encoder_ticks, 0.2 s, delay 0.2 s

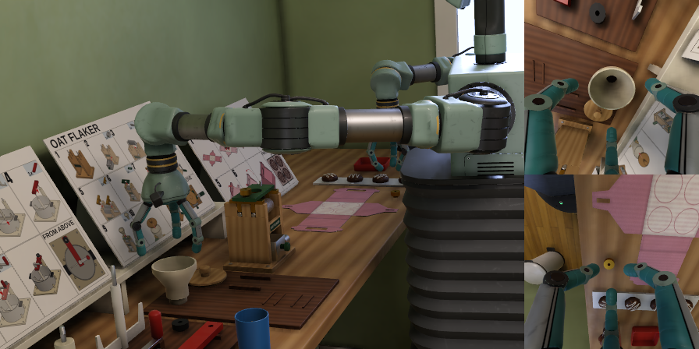R joints 117 94 -116 130 -127 111 -145, 293 -444 95, 0 0 -100, 82 -57 0, 41, tips 0 -29 147, 25 15 147, -25 14 146. L joints 98 30 -101 52 -114 107 28, 644 300 136, 0 0 -100, 76 65 0, 106, tips 0 62 147, 53 -31 147, -52 -30 147. Torso joints 376. Base. Camera 18 1798 670, 27 -93 -25, -96 -25 -9
3374,3117,723,3524,600,3310,400,41,0,-29,147,25,15,147,-25,14,146,3157,2389,898,2636,749,3262,2361,106,0,62,147,53,-31,147,-52,-30,147,376,0,0,2048

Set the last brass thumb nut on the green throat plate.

3330,3150,696,3507,577,3242,383,42,0,-29,147,25,15,147,-25,14,147,3157,2389,897,2635,749,3262,2361,106,0,62,147,53,-31,147,-53,-30,147,376,0,0,2048
